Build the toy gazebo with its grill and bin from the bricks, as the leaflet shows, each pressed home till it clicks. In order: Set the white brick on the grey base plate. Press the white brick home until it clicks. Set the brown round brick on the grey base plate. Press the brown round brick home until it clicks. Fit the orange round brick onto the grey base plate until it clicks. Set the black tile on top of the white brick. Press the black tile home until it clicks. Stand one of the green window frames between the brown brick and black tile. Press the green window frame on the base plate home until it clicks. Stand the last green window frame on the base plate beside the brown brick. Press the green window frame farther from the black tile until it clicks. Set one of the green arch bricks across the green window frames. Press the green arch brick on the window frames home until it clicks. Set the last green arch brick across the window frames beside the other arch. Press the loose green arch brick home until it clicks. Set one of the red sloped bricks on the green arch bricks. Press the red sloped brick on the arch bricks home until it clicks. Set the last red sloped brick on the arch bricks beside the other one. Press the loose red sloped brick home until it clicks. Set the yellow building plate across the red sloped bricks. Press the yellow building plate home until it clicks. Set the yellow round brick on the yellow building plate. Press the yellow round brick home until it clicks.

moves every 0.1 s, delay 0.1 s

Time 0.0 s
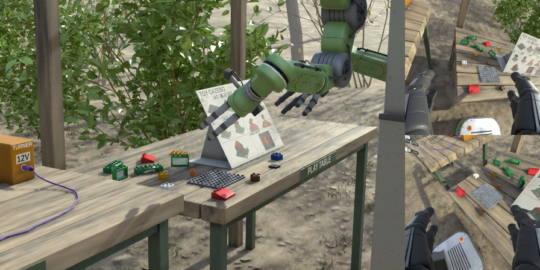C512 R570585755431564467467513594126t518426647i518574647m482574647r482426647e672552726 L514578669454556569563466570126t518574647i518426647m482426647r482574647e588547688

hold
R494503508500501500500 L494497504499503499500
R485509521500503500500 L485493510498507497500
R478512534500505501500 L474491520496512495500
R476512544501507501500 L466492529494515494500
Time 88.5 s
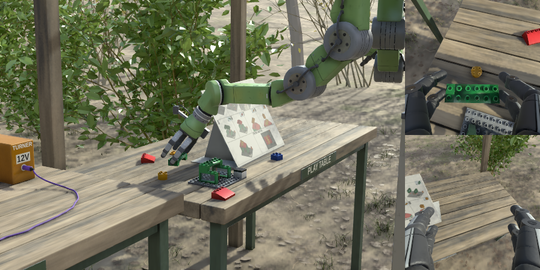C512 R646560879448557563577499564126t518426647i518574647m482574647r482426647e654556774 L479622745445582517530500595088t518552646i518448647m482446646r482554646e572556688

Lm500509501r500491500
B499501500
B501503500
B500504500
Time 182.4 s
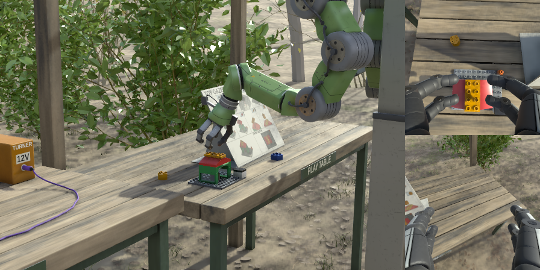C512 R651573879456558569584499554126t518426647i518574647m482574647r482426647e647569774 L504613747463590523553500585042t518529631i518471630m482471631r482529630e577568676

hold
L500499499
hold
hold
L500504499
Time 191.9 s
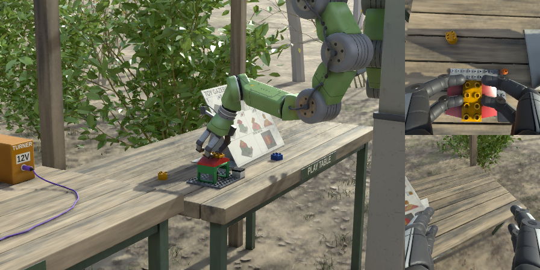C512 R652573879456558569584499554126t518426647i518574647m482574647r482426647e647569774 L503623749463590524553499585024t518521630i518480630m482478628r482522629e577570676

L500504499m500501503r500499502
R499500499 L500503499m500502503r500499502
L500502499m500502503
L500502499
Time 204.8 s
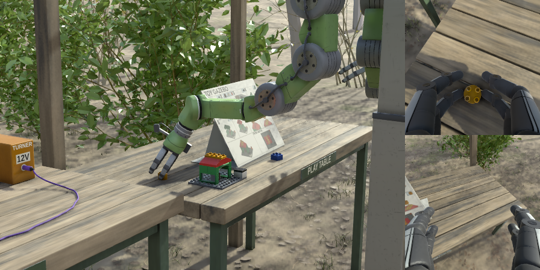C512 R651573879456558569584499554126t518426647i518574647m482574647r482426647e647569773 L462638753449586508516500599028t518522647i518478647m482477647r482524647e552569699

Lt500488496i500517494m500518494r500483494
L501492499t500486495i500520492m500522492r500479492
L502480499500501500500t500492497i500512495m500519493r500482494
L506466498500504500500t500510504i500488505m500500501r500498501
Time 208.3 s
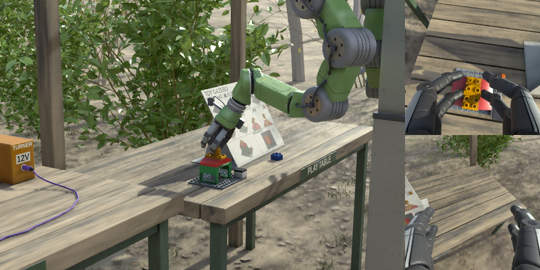C512 R651573879456558569584499554126t518426647i518574647m482574647r482426647e647569773 L506615746453586521542500591039t518528647i518473647m482477646r482523646e581568671

Lm500494500r500506500
Lm500495501r500505501
hold
L500494499
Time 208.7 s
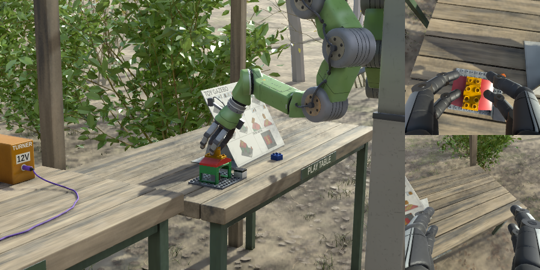C512 R651573879456558569584499554126t518426647i518574647m482574647r482426647e647569773 L506616746453586521542500591045t518531647i518470647m482471646r482530646e581568671

L500486499
L501482502
L503485505
L506492512
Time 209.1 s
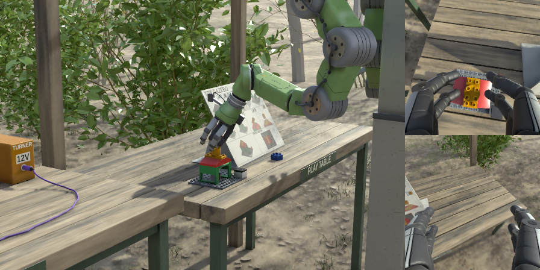C512 R651573879456558569584499554126t518426647i518574647m482574647r482426647e647569773 L506610747453586521542500591045t518531647i518470647m482470647r482530646e580567671

L509499518
L508504516
L504506507
L502509500
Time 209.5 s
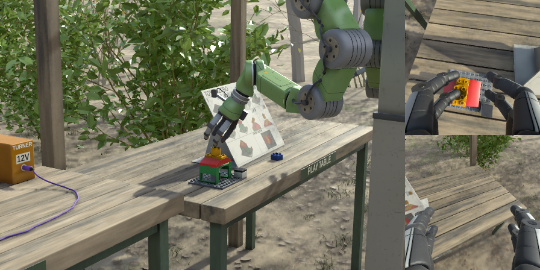C512 R651573880456558569584499554126t518426647i518574647m482574647r482426647e647569773 L509610753453586521542501591045t518531647i518470647m482470647r482530646e578567674

L501512498
L501515497
L501517497m500498501
L502520497m500498502
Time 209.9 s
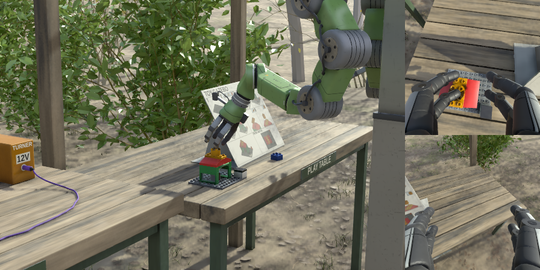C512 R652573879456557569584499554126t518426647i518574647m482574647r482426647e647569773 L509612753452585521542501591045t518531647i518470647m482471645r482530646e578568674

L503524497
L503525496m500498504
Lm500498505
L503519496m500498506
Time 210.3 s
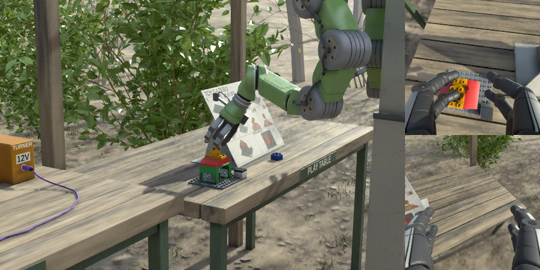C512 R652573879456557569584499554126t518426647i518574647m482574647r482426647e647569773 L509613753451585520542503591045t518531647i518470647m482470643r482530646e578568674

L501510496
L500499497m500498506
L499487498m500497505
L499484498m500496503
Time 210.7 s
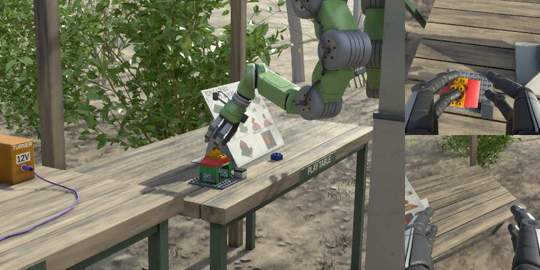C512 R651573879456558569584499554126t518426647i518574647m482574647r482426647e647569773 L510611753453586520542502591045t518531647i518470647m482470648r482530646e578567674

L499488499m500500499
Lm500502497
hold
Lr500499500
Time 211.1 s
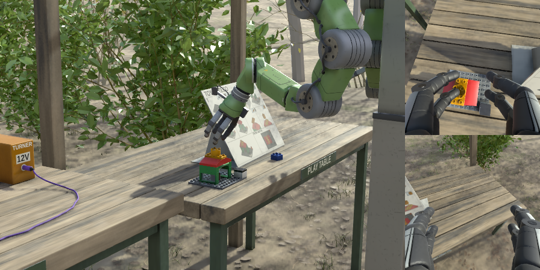C512 R651573879456558569584499554126t518426647i518574647m482574647r482426647e647569774 L509608753453586521542500591045t518531647i518470647m482469648r482530646e578567674

L500492499t500505499i500495500m500495499r500505500
L500480499t500511500i500489500m500489500r500511500
L500468499t500515500i500484500m500484500r500516500
L500461499t500517500i500482500m500482500r500518500
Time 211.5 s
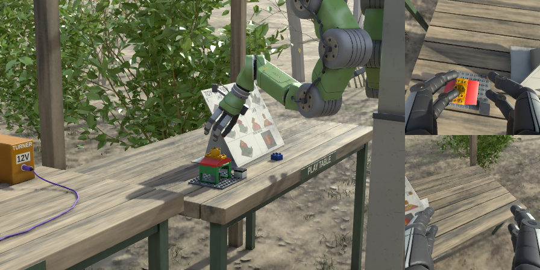C512 R651573880456558569584499554126t518426647i518574647m482574647r482426647e647569773 L509602753453586521542500591059t518538647i518463647m482463647r482537647e577565675

L500462499t500517500i500482500m500482500r500518500
L500470499t500515500i500482500m500482500r500518500
L500482499t500516500i500482500m500482500r500518500
Lt500515500i500482499m500483499r500517499
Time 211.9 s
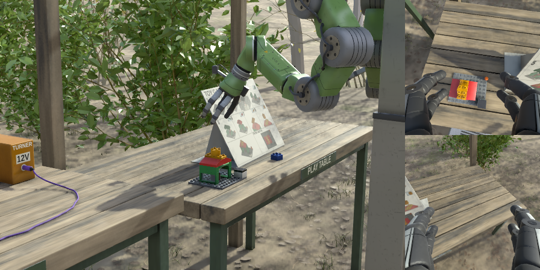C512 R651573879456558569584499554126t518426647i518574647m482574647r482426647e647569773 L509588753453586522542500591102t518559647i518441647m482440647r482559647e576562677

Lt500510500
Lt500506500r500506500
Lt500505499i500499500
Lt500502499
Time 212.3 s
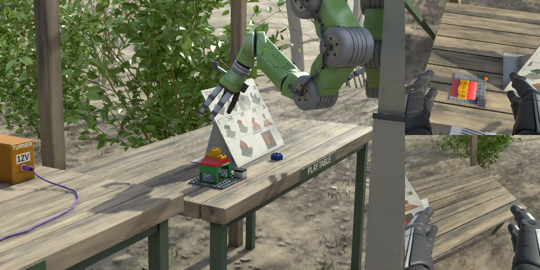C512 R651573879456558569584499554126t518426647i518574647m482574647r482426647e647569773 L509588753453586521542500591126t518573647i518426646m482426646r482574646e576562678

hold
Lt500499500
hold
hold
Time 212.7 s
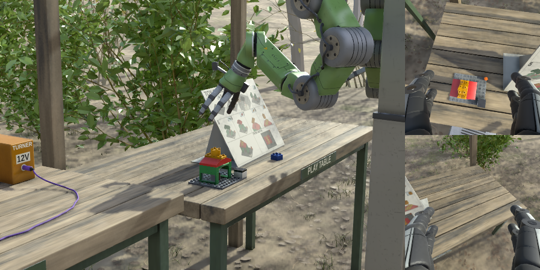C512 R651573879456558569584499554126t518426647i518574647m482574647r482426647e647569773 L509588753453586521542500591126t518574646i518426646m482426646r482574647e576562678

hold
hold
hold
hold
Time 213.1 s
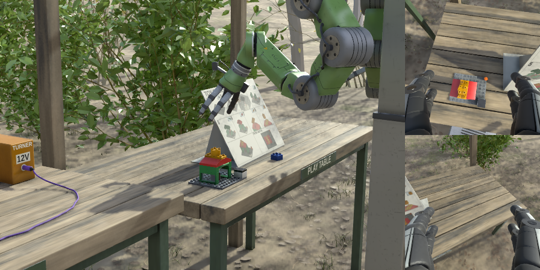C512 R651573879456558569584499554126t518426647i518574647m482574647r482426647e647569773 L509588753453586521542500591126t518574646i518426646m482426646r482574647e576562678

hold
hold
hold
hold
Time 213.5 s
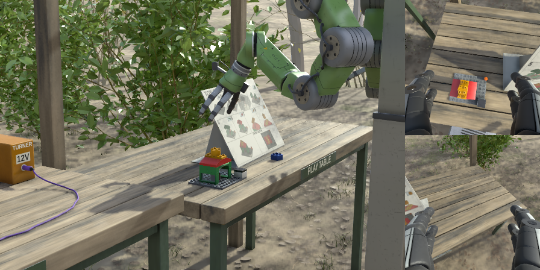C512 R651573879456558569584499554126t518426647i518574647m482574647r482426647e647569773 L509588753453586521542500591126t518574646i518426646m482426646r482574647e576562678

done
